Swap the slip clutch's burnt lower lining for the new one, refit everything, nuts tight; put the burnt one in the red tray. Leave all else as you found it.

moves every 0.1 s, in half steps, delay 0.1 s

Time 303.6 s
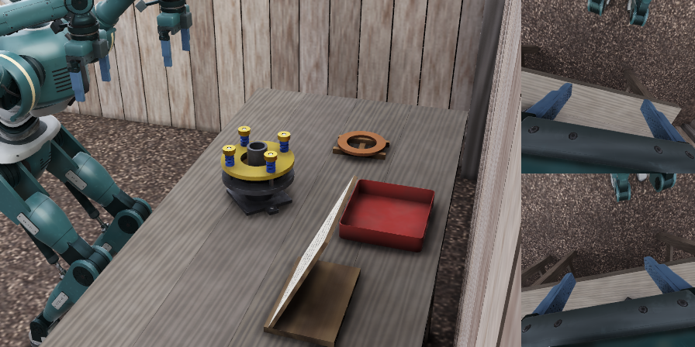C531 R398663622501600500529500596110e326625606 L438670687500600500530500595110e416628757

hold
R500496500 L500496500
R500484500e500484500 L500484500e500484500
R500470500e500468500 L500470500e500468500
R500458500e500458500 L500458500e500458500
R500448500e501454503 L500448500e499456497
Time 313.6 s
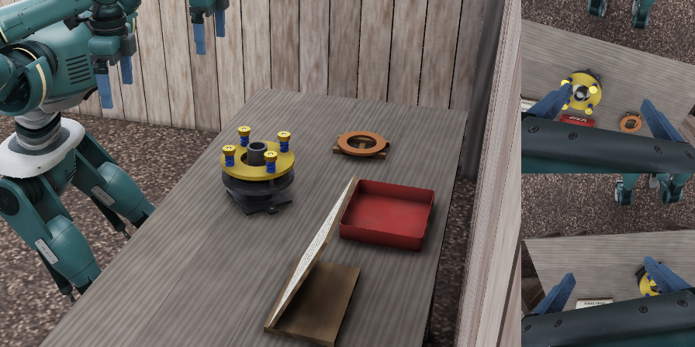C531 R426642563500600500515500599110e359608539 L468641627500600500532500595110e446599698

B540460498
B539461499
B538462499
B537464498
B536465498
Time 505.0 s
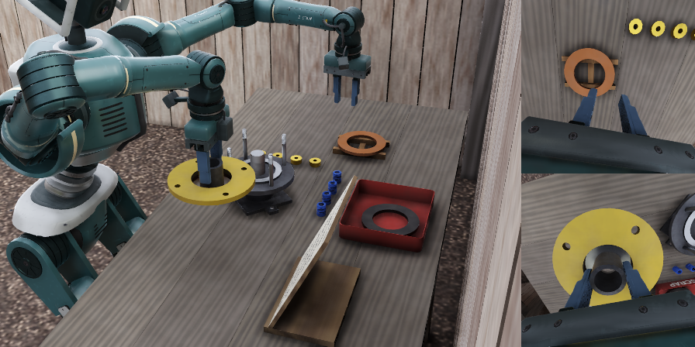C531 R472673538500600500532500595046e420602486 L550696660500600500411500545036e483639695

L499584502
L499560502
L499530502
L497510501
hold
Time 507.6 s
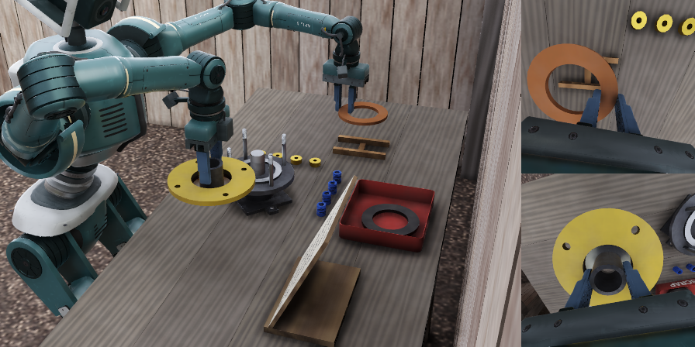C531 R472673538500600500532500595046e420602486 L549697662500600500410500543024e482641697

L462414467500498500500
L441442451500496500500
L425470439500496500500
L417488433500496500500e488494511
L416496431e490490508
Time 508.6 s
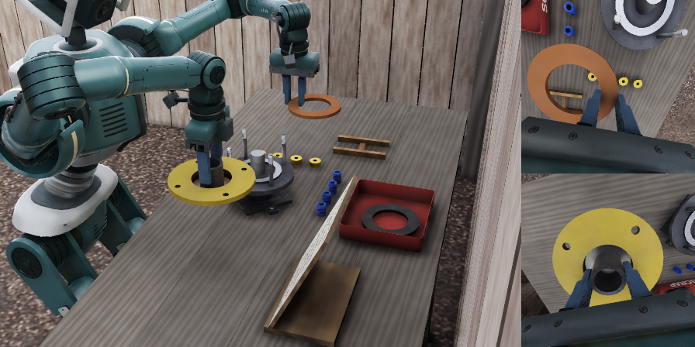C531 R472673538500600500532500595046e420602486 L513681631501600501407501538024e479634699

L415500429499496502500e521476468
L415500429e524472460
L416500431499496502500
L420502433
L425506436497498501500
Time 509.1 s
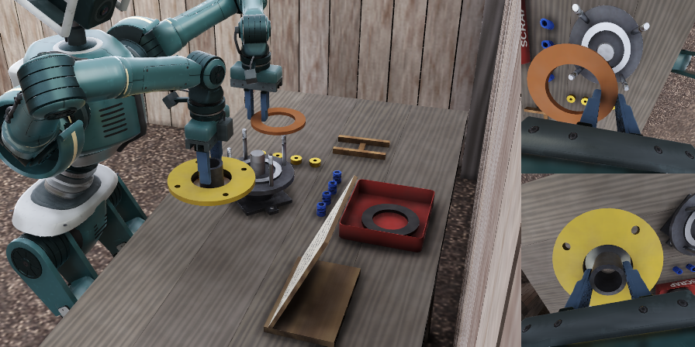C531 R472673538500600500532500595046e420602486 L491681612500600501406500534024e485628689

L443514453
L465520472498498499500
L484514487
hold
L497500501
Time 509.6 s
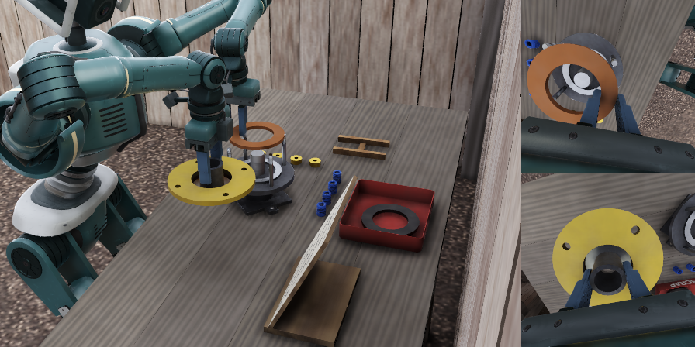C531 R472673538500600500532500595046e420602486 L480685603500600500406500533024e490625678

hold
hold
L500502500500500500500
L502506501
L499512502
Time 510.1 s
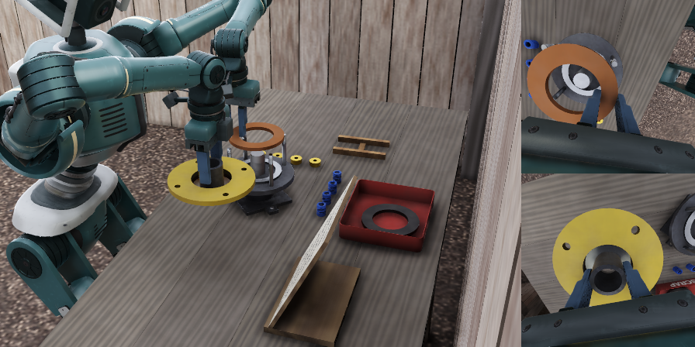C531 R472673538500600500532500595046e420602486 L480686603500600500406500533024e491625678

L499520502
L499530502
L499538502
L497546501e507514493
L497550501e508516491
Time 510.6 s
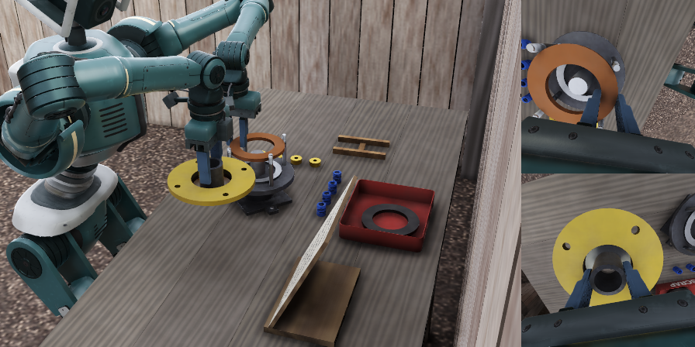C531 R472673538500600500532500595046e420602486 L480693603500600500406500533024e492628678

L497550501e509520494
L499546502e508522496
L499536502e506518494
L499524502e504514498
L499510502e501504498
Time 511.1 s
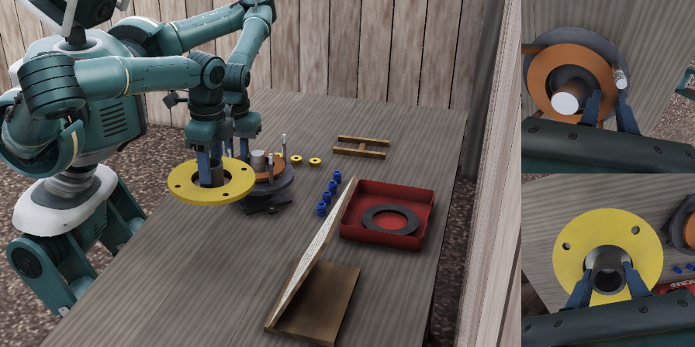C531 R472673538500600500532500595046e420602486 L480705603499600500406499533024e494633676

hold
hold
hold
L497500501500500500510
L497500501500500500508
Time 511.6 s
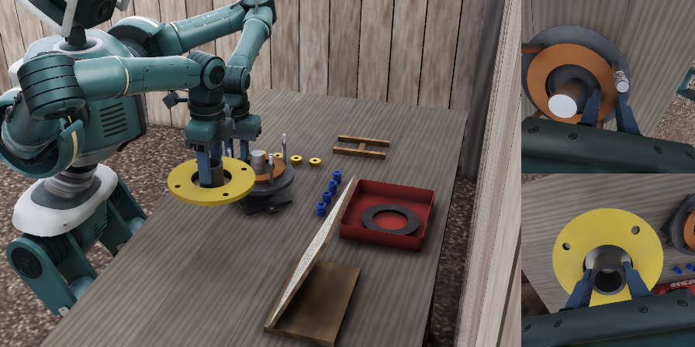C531 R472673538500600500532500595046e420602486 L480706603500600500406500533024e494634676

hold
hold
L499484502
L500458500
L500428500
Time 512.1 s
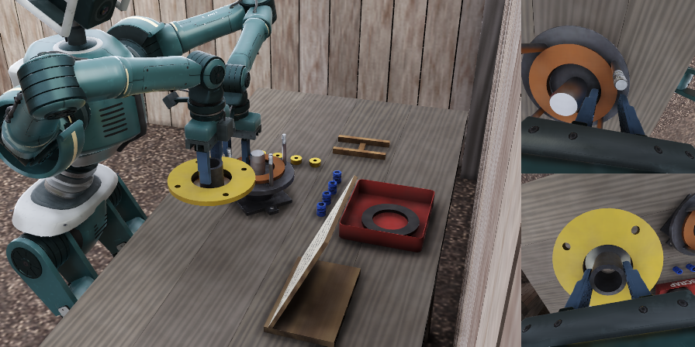C531 R472673538500600500532500595046e420602486 L480704603499600500406499533032e494633676

L499404502
L504396512
L513404530e467466538
R503486517 L529426555500500500514
R513484542e527486532 L542458578
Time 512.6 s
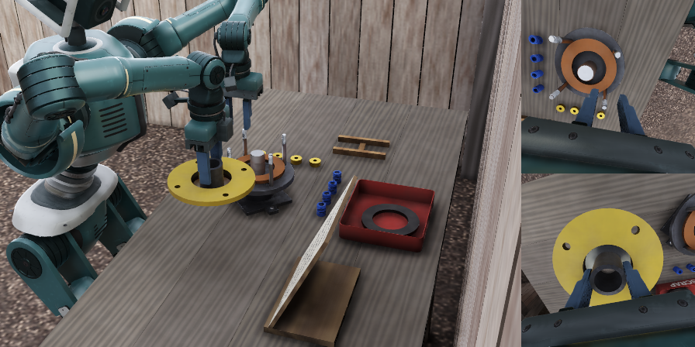C531 R472673538500600500532500595046e420602486 L483680607500600500406500533032e488624681

R521484569e542482549 L551484593
R528484585e551482565 L554496600
R529486591e554486571 L553500597
R529486591e551490575 L554500596
R529486591e548496577 L553500597
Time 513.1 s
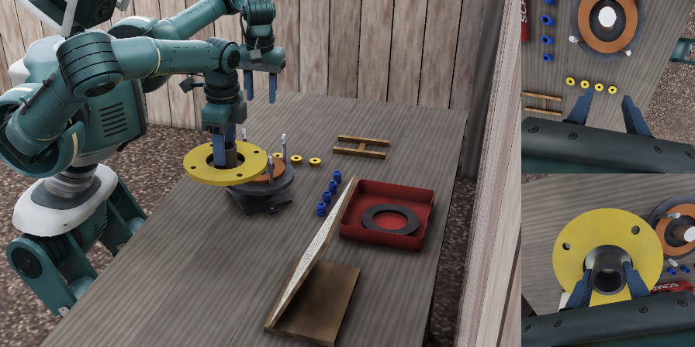C531 R478673558500600500532500595046e432599499 L497676632500600500406500533046e475632702

R529486591e545500577 L553500597
R532486590e541502580 L552500596
R532484590e535506581 L553500595
R530486589e533512581 L546500586
R528486588e528514581 L537498567
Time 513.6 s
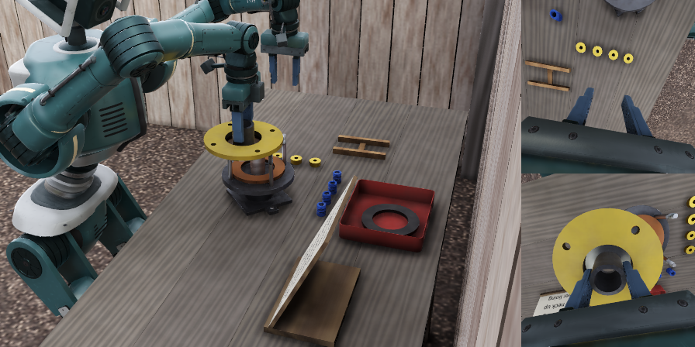C531 R487673583499600500532500595046e444600521 L512676658500600500406500533046e464641712

R528490578e523516575 L523498541
R523498563e519518563 L510498518
R514504540e513516542
R507506519e508510520
R502502504e503504507
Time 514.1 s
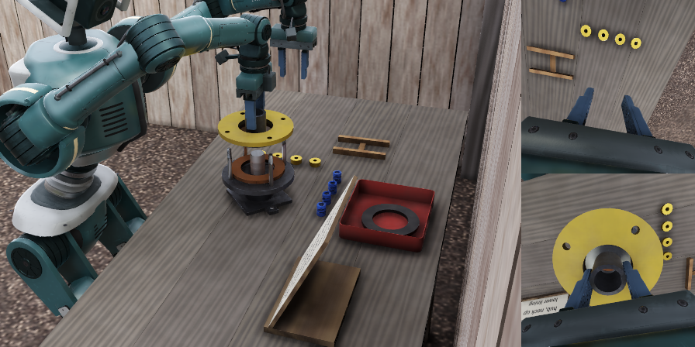C531 R492676600499600500532500595046e451606539 L516676666500600500406500533046e462642713

Re500498500
hold
hold
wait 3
R499484497 L497500498
hold
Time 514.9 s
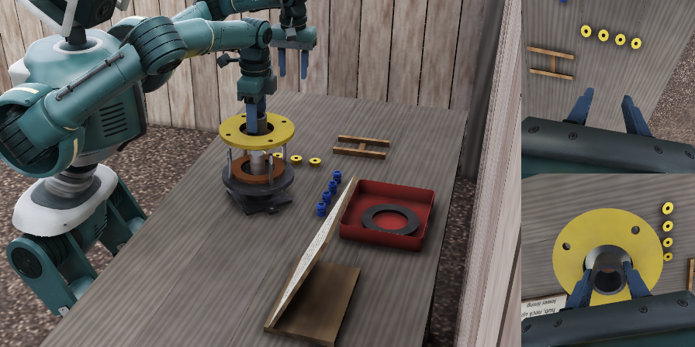C531 R493678600500600500532500595046e452607539 L516676665500600500406500533046e462642713

hold
hold
R497486501
R497490501
R497496501
R498498499
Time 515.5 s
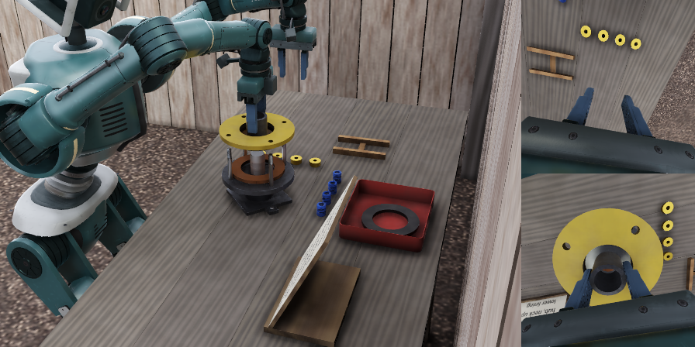C531 R493678600500600500532500595046e452607539 L516676665500600500406500533046e462642713

R498498499
R498496499
R497496501
R497496501
R497498501
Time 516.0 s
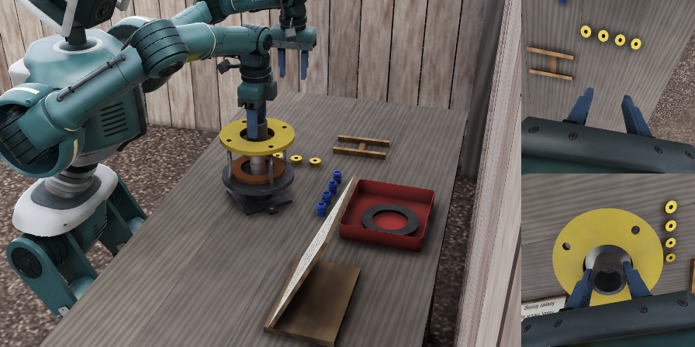C531 R493682600500600500532500595046e452608539 L516676665500600500406500533046e462642713

R497498501
R497496501
R498496499
R498496499
R498498499e499498504
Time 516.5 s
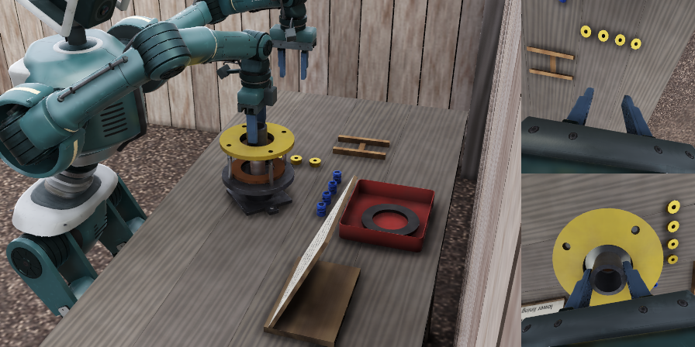C531 R493685600500600500532500595046e453609539 L516676665500600500406500533046e462642713

R497496501e498498506
R497496501e501500503
R499496502e501500503
R500496500e501500503
R498496499e501500503
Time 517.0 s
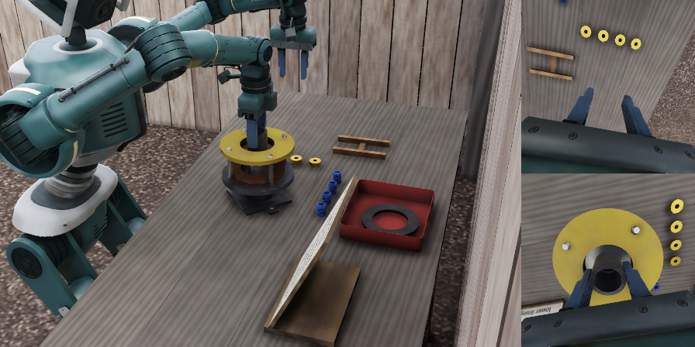C531 R493688600500600500532500595046e454610540 L516676665500600500406500533046e462642713

R498496499e501498503
R497498501e501500503
R498498499e502502501
R498498499e502502501
R498496499e501498503
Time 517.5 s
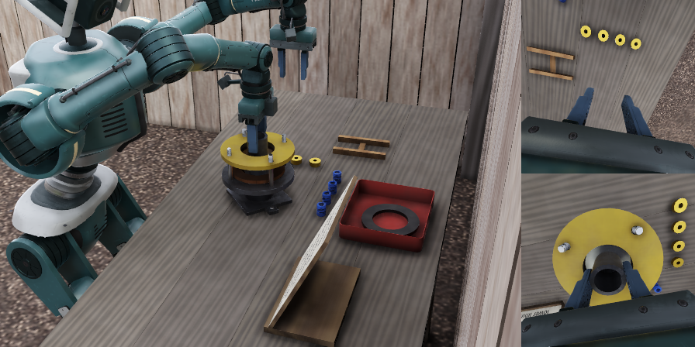C531 R493691600500600500532500595046e454612540 L516676665500600500406500533046e462643713

R498496499e501498503
R497496501e502500504
R497498501e501500503
R498496499e501500503
R498496499e502502501
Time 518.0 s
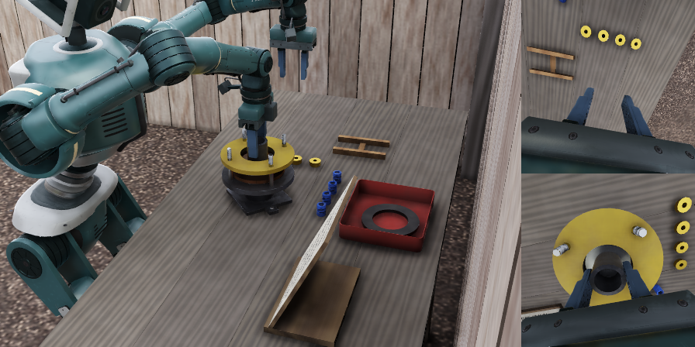C531 R493694600500600500532500595046e455613540 L516676665500600500406500533046e462643713

R500496500e502502501
R498498499e502500504
R498496499e502500504
R498496499e501498503
Re499498502
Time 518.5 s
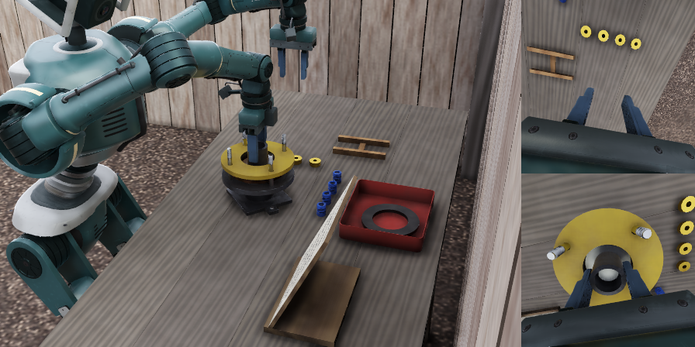C531 R493697600500600500532500595046e456614540 L516676665500600500406500533046e462642713

hold
hold
hold
R498486499500500500500
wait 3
R500500500500500500512
hold
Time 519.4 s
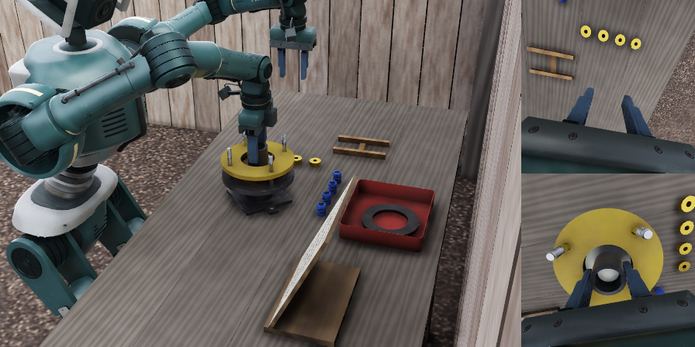C531 R493697600500600501532499595047e456614540 L516676665500600500406500533046e462643713

hold
hold
R496498499 L501500496500498500500
R496476499 L503500473500492500500
R498448499 L508502448500484500494
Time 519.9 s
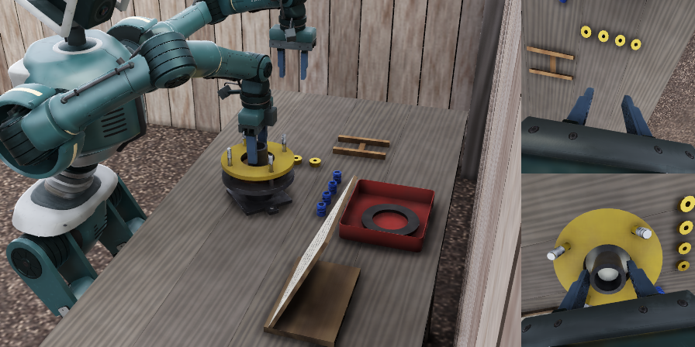C531 R493695600500600501532499595058e455613540 L516676663500600500405500530046e463642713

R497424491 L512502420500476500500
R493412478500500500488 L514504402500470500500
R481428449e469454453 L516504396500468500500
R474452420 L517506394498468499500
R467476404 L516506393498468499500e557468432
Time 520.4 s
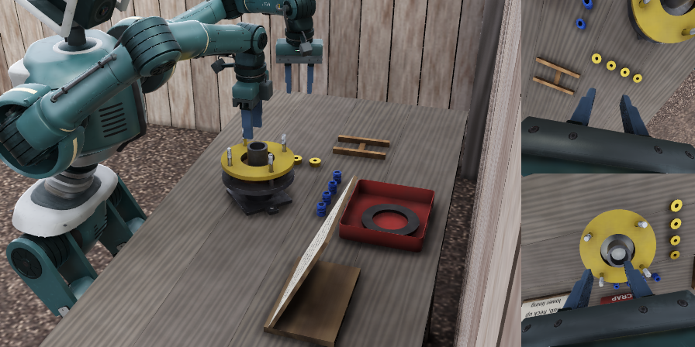C531 R490677592501600501532499595046e450605533 L519678641500600501400500507040e475636703

R465492400499500502500 L514504395500468500500e553468427
R465500398 L516504396500466500500e550472420
R465502398 L516506396498466499500e547480418
R465500398 L516506396498468499500e542484415
R465500398 L516506396498468499500e537484407
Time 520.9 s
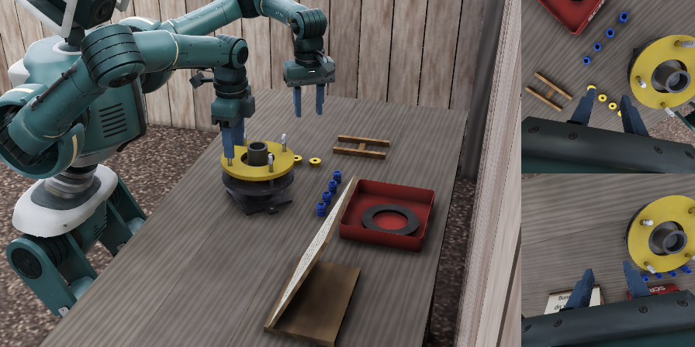C531 R481676565501600501532499595046e439600509 L523679612500600500403500477040e489628682

R466500399 L516506396500468500500
R466500403e437510428 L516510396498468499500
R471500421e445508445 L515528405498468499500
R480498444 L512550417500468500500
R491500470 L510576444500468500500
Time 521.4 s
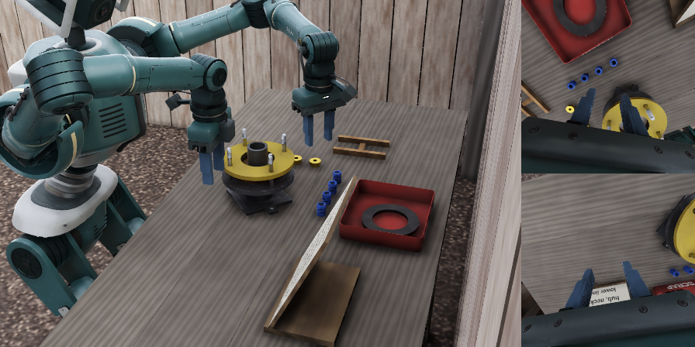C531 R472676541501600501532499595046e423601489 L527684585499600500414499449040e497627657

R498500489 L507594471499468497500
L504602491499468497500
L501600498498470499500
L500584500498480499500
L499562502500492500500
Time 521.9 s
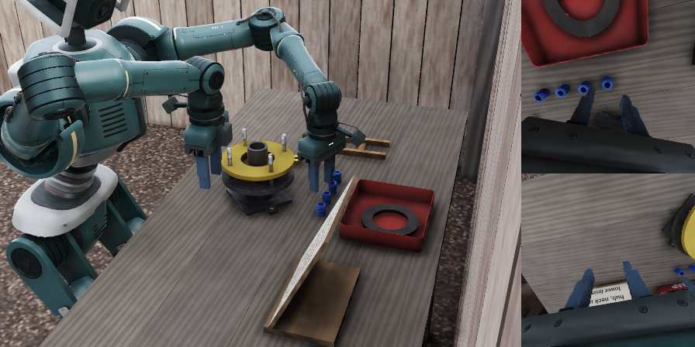C531 R471676538500600500532500595046e420602486 L528710579500600500432500427040e501637647

L499534502
hold
hold
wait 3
R502500501 L503500499
hold
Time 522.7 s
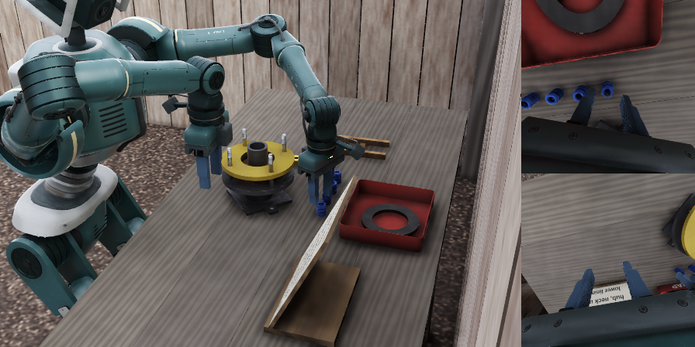C531 R471676538500600500532500595046e420602486 L528716579500600500433500426040e501641647

hold
hold
L500524500
L502548501
L502550501
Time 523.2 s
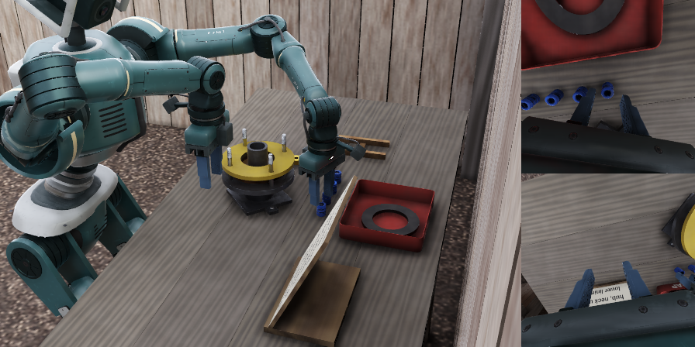C531 R471676538500600500532500595046e421602486 L528717579500600500433500426040e501642646

L500536500
R500500500 L500518500
hold
L500500500
L500500500500500500460
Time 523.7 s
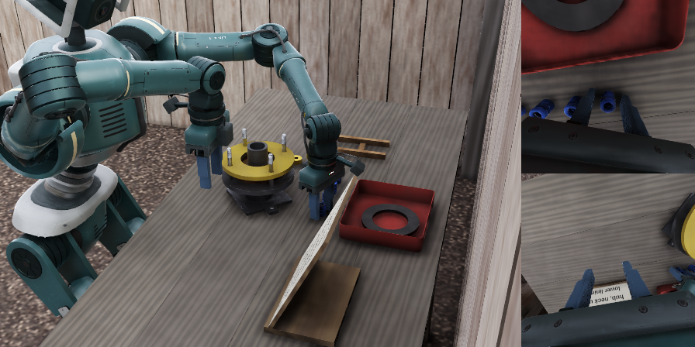C531 R472676538500600500532500595046e421602486 L528726579500600500433500426040e502647645

hold
hold
hold
hold
hold
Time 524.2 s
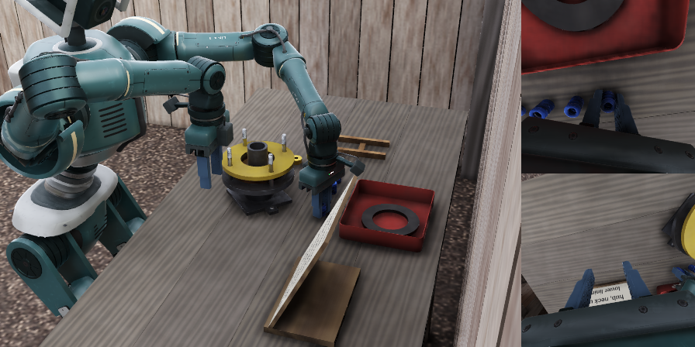C531 R472676538500600500532500595046e421602486 L528726579500600500433500426020e502647645

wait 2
L500470500
L500436500e496458509
L500406500
L500394500
L500390500
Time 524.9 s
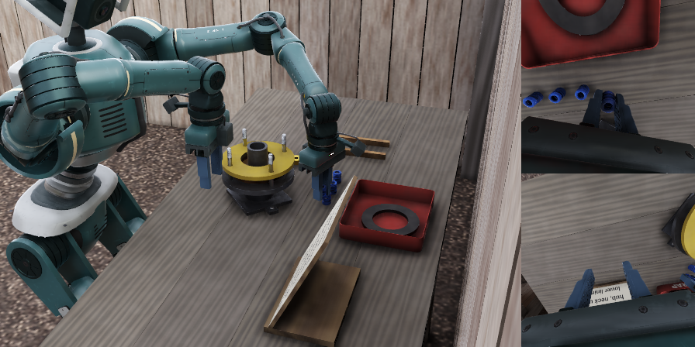C531 R472676538500600500532500595046e421602486 L528711579500600500433500426020e501640647

L497390501
L484392502
L468400505
L437428509
L410458513
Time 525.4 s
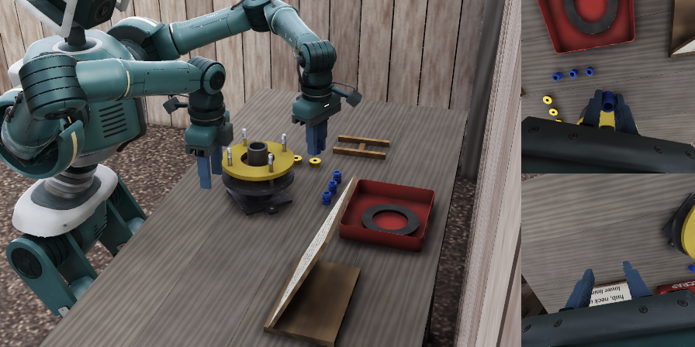C531 R472676538500600500532500595046e421602486 L524683580500600500433500426020e498627650

L399486515e486476539
L402506514e489482531
L428524510
L461532505
L484526502499498502500
